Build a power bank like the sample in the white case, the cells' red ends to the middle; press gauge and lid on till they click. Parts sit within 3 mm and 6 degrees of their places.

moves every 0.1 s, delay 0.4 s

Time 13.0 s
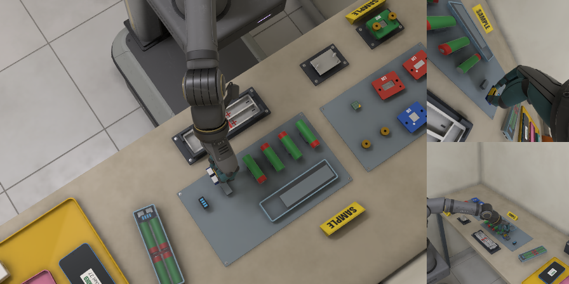C574 R502792322479597489554502416009t513525604i513556605m505537557e495733427

R496513507t500506499i501494499
Rt500504499i500496499
Rt500503499m500500502
hold
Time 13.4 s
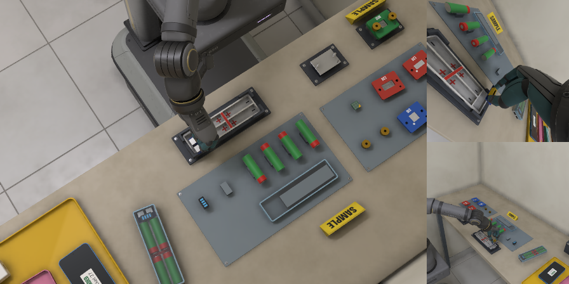C574 R495795335484598494558505418008t513526604i513555605m506537554e495732433

R500500499m500500503
hold
hold
R500500499
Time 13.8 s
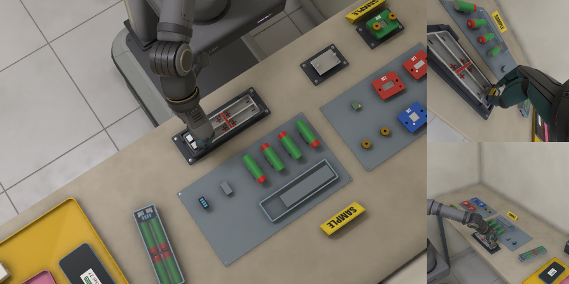C574 R494797336484599495558505419009t512525604i513555605m506537554e495732434

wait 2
R499502499503500499500
R498504500505501499500
R498505500
R499504500
R501503499
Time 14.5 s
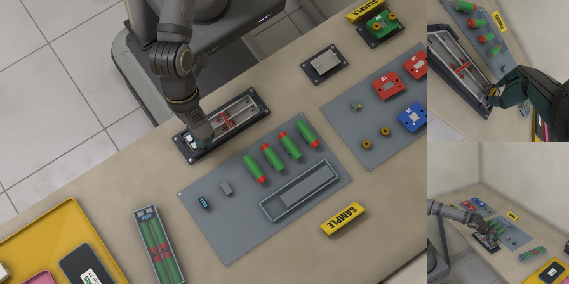C574 R494797336484599495558505419009t512525604i513555605m506537556e495732433

hold
R501502499496501498500
R500502500493502495500
R498501500492502496500
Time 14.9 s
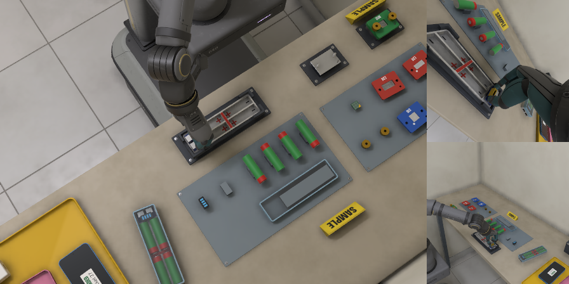C574 R494799336485599500557508418009t512525604i513555605m506537556e495733432

R498501500494501499500
R499502500494500505500
R502502501493500509500
R503503502491500513500
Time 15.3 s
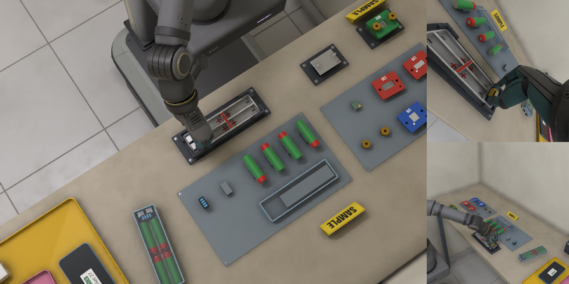C574 R494799336488599495556502417009t512524604i513555605m506537556e495732433

R504503502490500515500
R503503501493500512500
hold
hold
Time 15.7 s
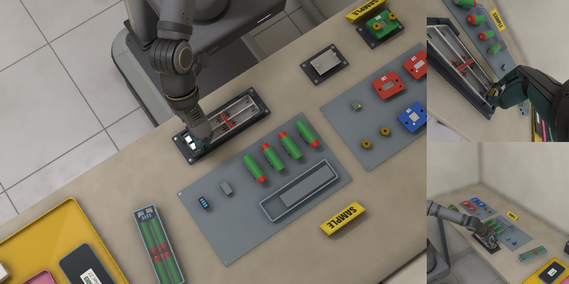C574 R494800336483598488556500417009t512525604i513555605m506537556e495732436

hold
hold
Ri501498500
Rt500501500i500499500
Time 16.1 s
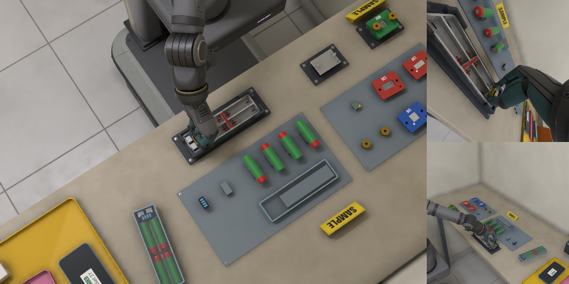C574 R494800336471594481556501417009t512525604i513555605m506537556e497732440

Rt500499500i500501500
Rt500498500i500501500
Rt500497500i500502500
Rt500496500i500503500
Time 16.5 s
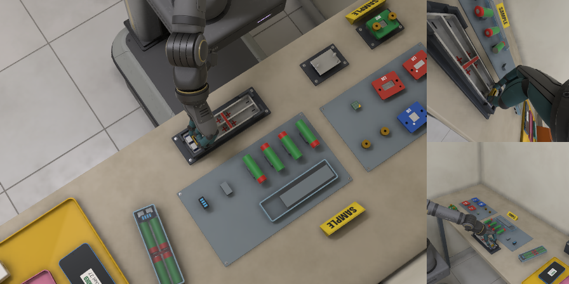C574 R494800336471594481556501417009t512525604i513555605m506537556e497732440

Rt500495500i500505500
Rt500494500i500506500
Rt500493501i499507501
Rt500493501i499507501
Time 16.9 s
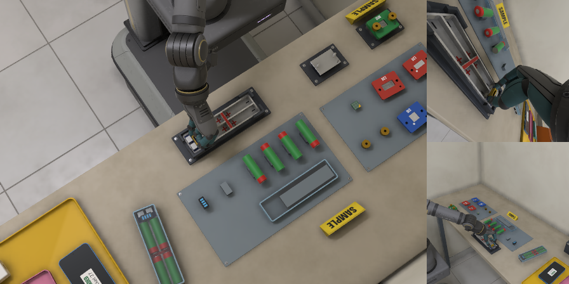C574 R494800336471594481556501417010t512524604i513555605m506537556e497732440

R500500500t500492501i499507501
R500499500i499508501
R500496499t500491502i499508501
R500488497i499508501
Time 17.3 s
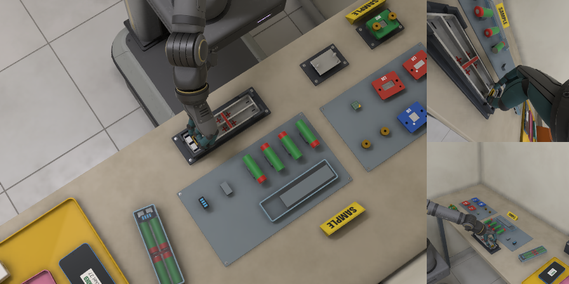C574 R494800336471594481556500417012t512523603i513557604m506537557e497732440

R501480492t501492501
R504477478
R508480462t501501500i501498500m500500502
R511488447t500504500i501496500m500499504
R513495438500499499500m500499504
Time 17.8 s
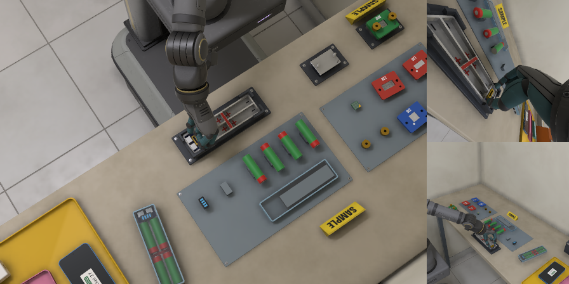C574 R494798336471594481556501417021t512516605i512563605m506537557e497732440

R513500438m500500503
R512502443m500500502
R508505454
R505508466
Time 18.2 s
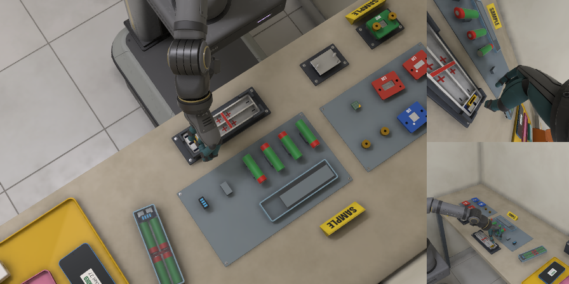C574 R496793327471594482556501417023t513515605i512563605m506537558e496732433

R502507479m500500501
hold
hold
hold
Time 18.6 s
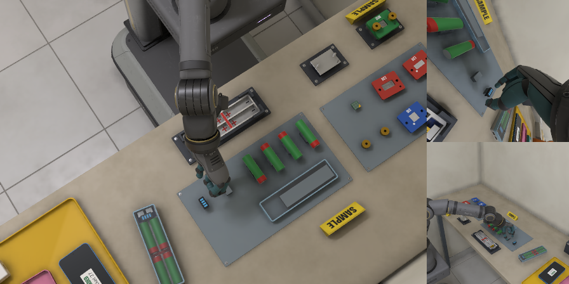C574 R500793309472594482557501418019t512517605i513562605m506537561e494736415

R500500500
hold
hold
hold
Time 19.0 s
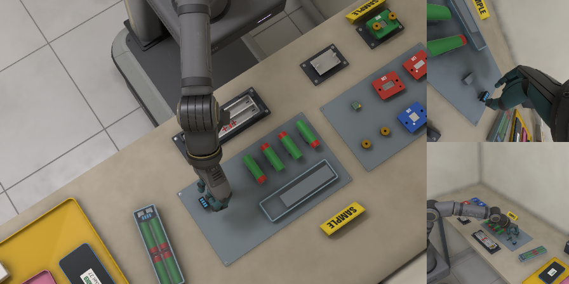C574 R501795304472594481557500418019t512517605i513562605m506536562e493739410

R500500501
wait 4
R498508498t500499500i500501500
R495515497500501500500
R494520497
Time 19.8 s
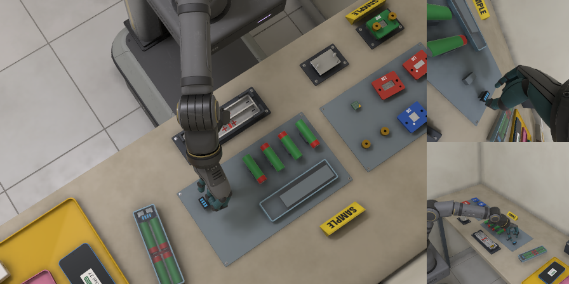C574 R501795304472594481557500418019t512517605i513562605m506537562e493738411

R494519497
R496514498
hold
hold
hold
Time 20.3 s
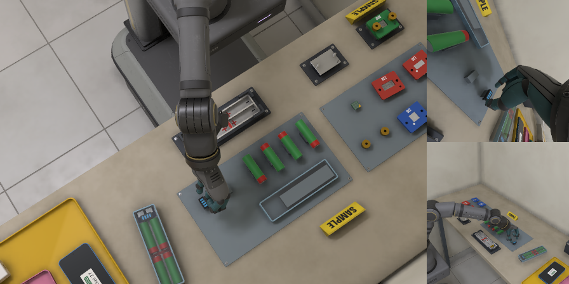C574 R500798304472594481556500417020t512517605i513562605m506537562e493739410

hold
Rt500506500i500494500
hold
Rt500506500i500494500
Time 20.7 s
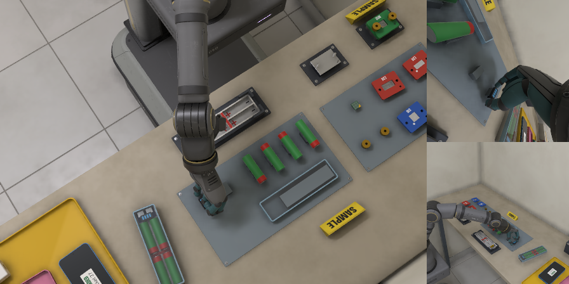C574 R499802303472594481556500417020t512517605i513562605m506537562e493739409

Rt500506500i500494500
Rt500505500i500494500
Rt501503499i501496499
Rt501507498i501493498m500500498
Rm500500497
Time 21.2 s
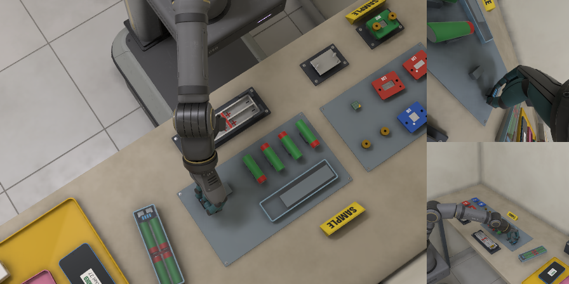C574 R499802303472594481556500417012t512522605i513557606m506537562e493739409

R500499500t501510498i501491498
R500498500m500500497
R500493500
R500487500
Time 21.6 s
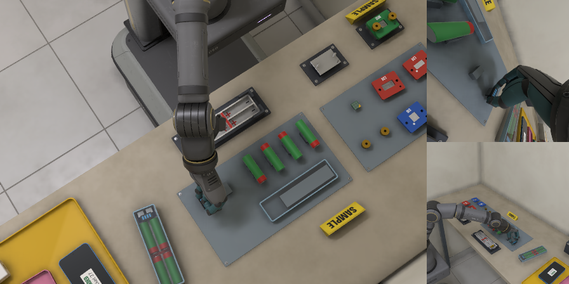C574 R499802303472594481556500417011t513523605i513555606m506537562e493739409

R499480504t500509498m500500497
R498475513
R497476527
R495481542m500500498
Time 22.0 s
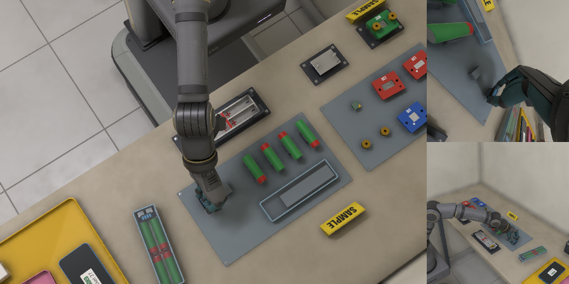C574 R499800303472594481556500417010t513524605i513556606m506537558e493739409

R494489554
R493495562
R492501562501500500500
R493507557
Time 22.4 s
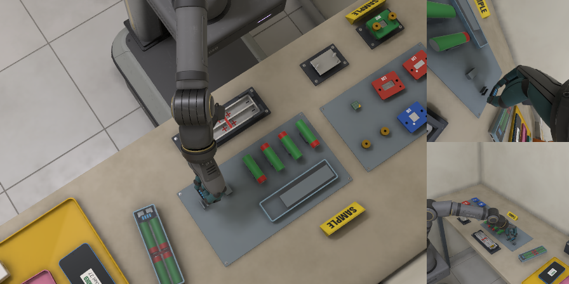C574 R498793308472594481556500417010t512524605i513556606m506537556e493737413

R494515544
R496521528
R498521514
hold
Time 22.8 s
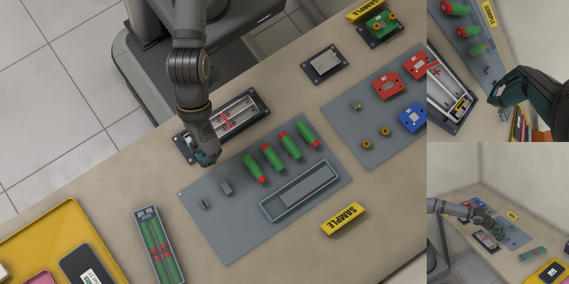C574 R496792327472594481556500417010t512524605i513556606m506537554e495733430

R500507501
hold
hold
hold
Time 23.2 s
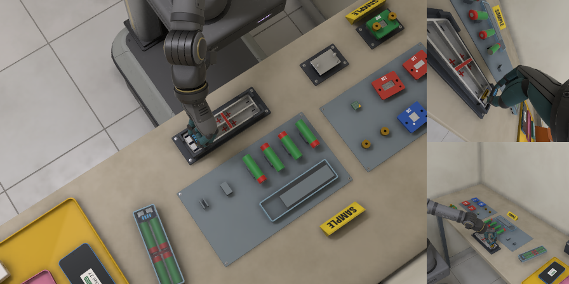C574 R494797336472594481556500417010t512524605i513556606m506537554e497732440

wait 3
R500500499
hold
hold
R500501500499500499500
R499502501
R499503501
R500503500
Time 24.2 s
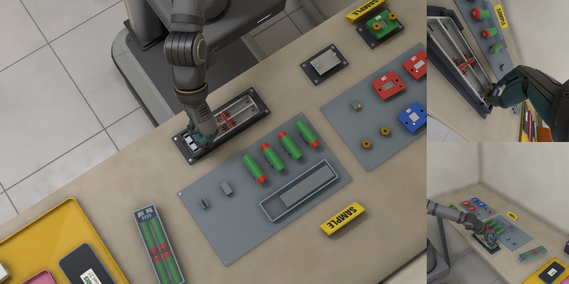C574 R494799336472594482556500417010t512524605i513556606m506537554e497732440

R501503500
R501503499
hold
hold
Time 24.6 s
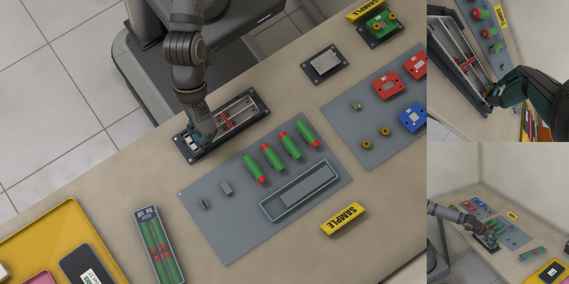C574 R494799336473594481556499417010t512524605i513556606m506537554e497732440

R500501500
hold
hold
hold
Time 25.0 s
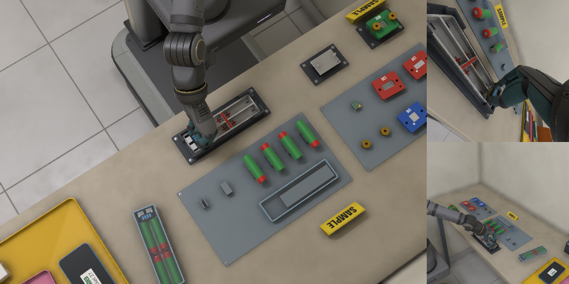C574 R494800336473594481556499417010t512524605i513556606m506537554e497732440

Rt501504499i501495499
Rt501500500i500499500
Rt500499500i500501500
Rt500498500i500502500
Rt500497500i500503500
R500501499t500496500i500504500
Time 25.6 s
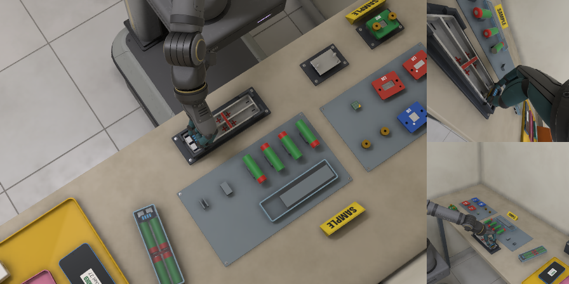C574 R494800336473594481556499417010t512524605i513556606m506537554e497732440

Rt501491500i500508500m500500503
Rt501490500i500509500m500500505
Rt501489500i500509500m500500505
Rt502490500i500509500m500500505
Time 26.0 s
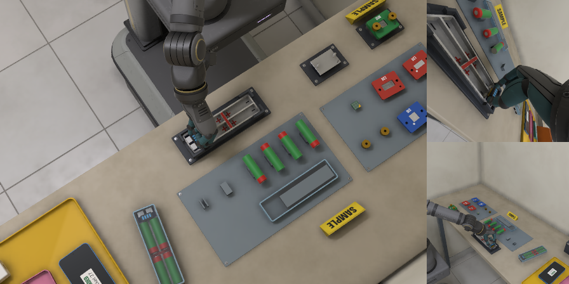C574 R494800336473594481556499417011t512523605i513557606m506537554e497732440

Rt502489501i500510500
Rt502488501i499511500
R500500500t502487501i499511501
R500497500i499512501m499500501
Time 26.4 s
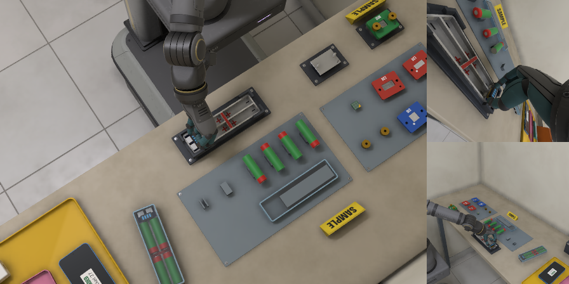C574 R494800336473594481556499417014t512521604i513558605m506537559e497732440

R500494499501500497500t502486501i499513501
R499492499502499493500t502486501
R497492501505499488500
R492494506507499485500t500497501i500501501
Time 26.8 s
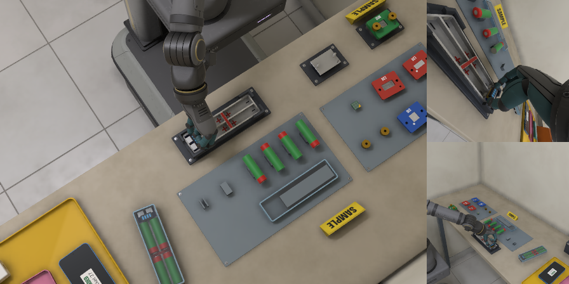C574 R494799336473594481556499417016t513520603i513560604m506537562e497732440

R489495509507499483500t499510500i501491500m500500499
R487499512507499483500t499514499i501488499m501500497
R489502510505499486500t499504500i500497500m501500500
R494505507i499500500m500500501
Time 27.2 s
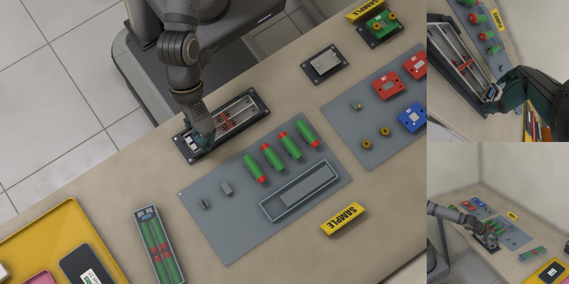C574 R494797337480597483556497418034t514508604i512571605m505537562e496732440

R497507503502500496500t500502500i500497500m500500501
R499509501t499500500i500499500m500500501
R500510500t500504499i501496499m500500499
R500512500t500499500i500499500m500500501
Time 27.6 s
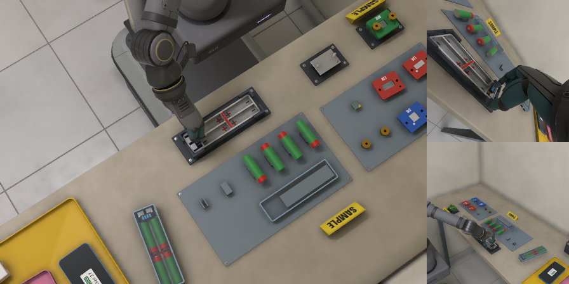C574 R491797341498600491557493418021t513517604i513564605m506536562e495732438

R500513499
Ri500500501m500500501
R500510499
R500504500t500499500
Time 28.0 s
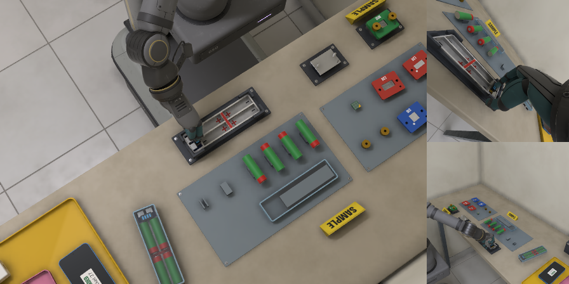C574 R491799341500600490556492418018t513519604i513562604m505536562e494732437

R500498500i501499501
R500491500i501498501
R500488499
R500489499
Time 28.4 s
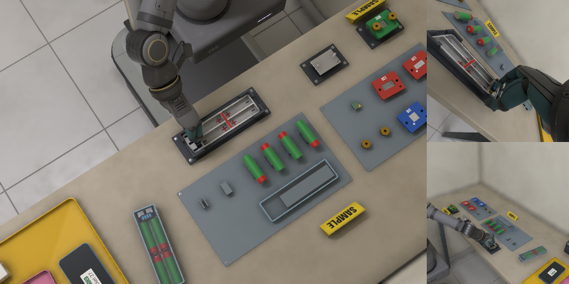C574 R491799341500599489556491418020t513517604i512563605m505536563e494732437

hold
Ri500501500
hold
hold
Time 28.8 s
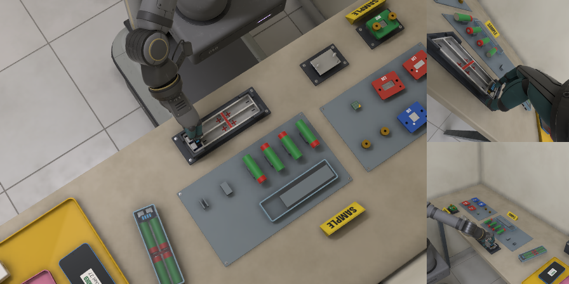C574 R490796341500600491556493418020t513517604i513562606m505536563e495732438

R505494497499494501500t500502500i500497499
R510489494498486501500t500504500i500495499m500500499
R518488490496476502500t500502500i500498500m499500500
R523492487495469502500t500502500i500498500m500500499
R526496485493464503500t500506499i500494499m500500498
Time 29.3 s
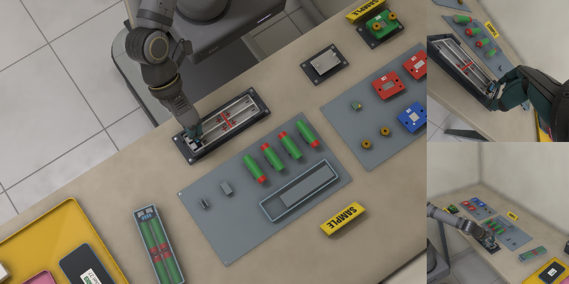C574 R490795341499600492556493418020t513517604i513562606m505536563e495732438

R527498484493462503500t500499500i499500500m500500501
R528499484493461503500t500499500m500500501
R528500484493461503500
R528501484493461503500
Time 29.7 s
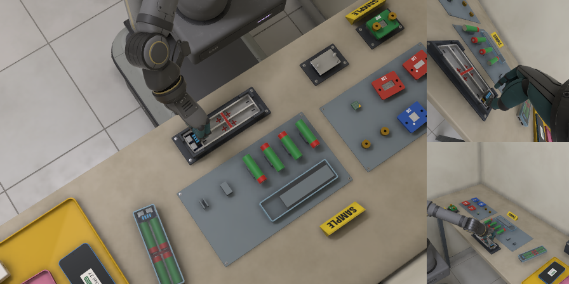C574 R496792338500599487575492435016t513519604i513559605m505536562e494733432

R528501484493461503500
R528501484493461503500e494515460
R528501483493461503500
R527501483493461503500
